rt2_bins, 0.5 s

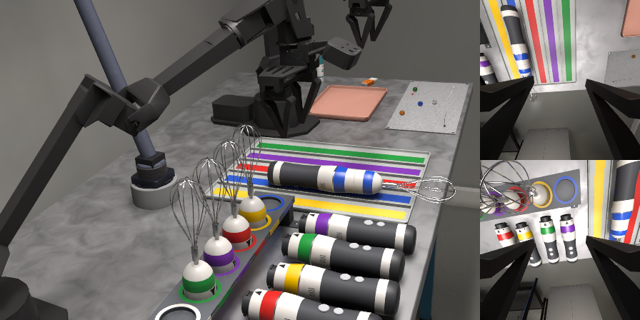R 352 -37 228, 4 -1 -100, 0 100 -1, 66. L 359 319 283, -2 -1 -100, 4 100 -1, 66. Camera 751 -864 588, -48 77 -41, 87 49 -8

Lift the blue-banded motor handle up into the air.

0 122 133 127 119 109 183 0 119 97 101 127 126 134 0
